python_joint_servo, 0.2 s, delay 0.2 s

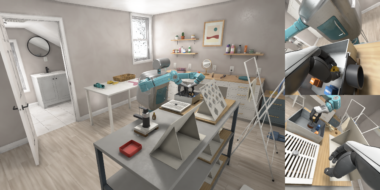R joints 118 51 -82 89 115 -76 -25, 550 -210 193, 0 0 -100, 40 92 0, 27, tips 15 26 125, 21 68 126, 5 68 126. L joints 103 45 -81 98 129 -91 -77, 439 161 84, -2 -2 -100, 69 73 -3, 18, tips 16 -29 124, 21 -62 125, 4 -62 125. Torso joints 196. Base. Camera 1250 -1461 665, -66 68 -32, 73 69 -4
right.servo_j([2.057, 0.897, -1.424, 1.559, 2.011, -1.330, -0.439])
right.gripper.move(0.027)
right.move_thumb(0.015, 0.026, 0.125)
right.move_index(0.021, 0.068, 0.126)
right.move_middle(0.005, 0.068, 0.126)
left.servo_j([1.796, 0.781, -1.418, 1.706, 2.245, -1.584, -1.346])
left.gripper.move(0.018)
left.move_thumb(0.016, -0.029, 0.124)
left.move_index(0.021, -0.062, 0.125)
left.move_middle(0.004, -0.062, 0.125)
torso.move(0.196)
base.move(0.000, 0.000, 0.000)

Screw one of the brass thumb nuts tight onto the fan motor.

right.move_index(0.021, 0.067, 0.126)
right.move_middle(0.005, 0.069, 0.126)
left.servo_j([1.784, 0.780, -1.422, 1.705, 2.237, -1.580, -1.351])
left.gripper.move(0.003)
left.move_thumb(0.017, -0.042, 0.121)
left.move_index(0.020, -0.054, 0.123)
left.move_middle(0.004, -0.057, 0.123)
